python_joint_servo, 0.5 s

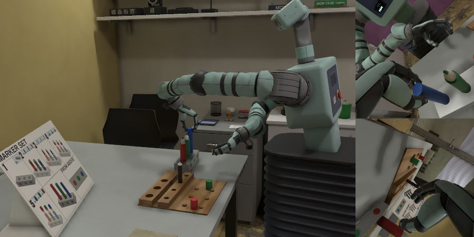R joints 61 25 -87 117 -7 -60 18, 388 129 96, 90 28 -34, -30 95 0, 44, tips 13 11 104, 20 67 105, 6 68 105. L joints 101 24 -98 43 -75 114 18, 544 49 148, 1 -4 -100, 91 41 -1, 20, tips 13 -20 104, 21 -55 106, 5 -52 105. Torso joints 195. Base. Camera -231 1541 610, 48 -85 -24, -88 -48 -3
right.servo_j([1.073, 0.435, -1.525, 2.043, -0.115, -1.047, 0.323])
right.gripper.move(0.044)
right.move_thumb(0.013, 0.011, 0.104)
right.move_index(0.020, 0.067, 0.105)
right.move_middle(0.006, 0.068, 0.105)
left.servo_j([1.759, 0.425, -1.702, 0.746, -1.316, 1.994, 0.314])
left.gripper.move(0.020)
left.move_thumb(0.013, -0.020, 0.104)
left.move_index(0.021, -0.055, 0.106)
left.move_middle(0.005, -0.052, 0.105)
torso.move(0.195)
base.move(0.000, 0.000, 0.000)

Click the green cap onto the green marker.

right.servo_j([1.073, 0.433, -1.525, 2.044, -0.114, -1.049, 0.322])
left.servo_j([1.814, 0.550, -1.704, 0.952, -1.328, 2.003, 0.315])
left.gripper.move(0.038)
left.move_thumb(0.013, -0.014, 0.105)
left.move_index(0.020, -0.065, 0.106)
left.move_middle(0.005, -0.065, 0.105)
